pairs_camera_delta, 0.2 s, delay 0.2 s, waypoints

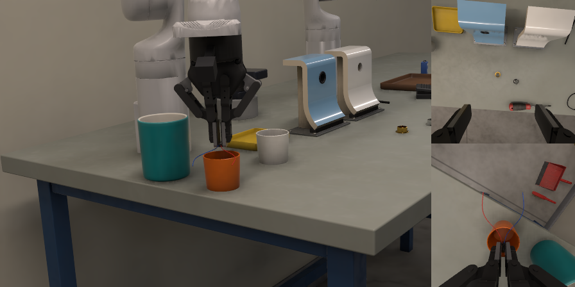R 7 -21 972, 5 97 23, -98 1 17, 5. L 339 -298 1243, 5 97 23, 57 -22 79, 85. Camera 1092, -5 -97 -23

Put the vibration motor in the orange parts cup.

R: position x=+2 y=+40 z=+10 rotation rx=+0.4 ry=+0.0 rz=+0.1 grip=-3 | L: position x=+0 y=+0 z=+0
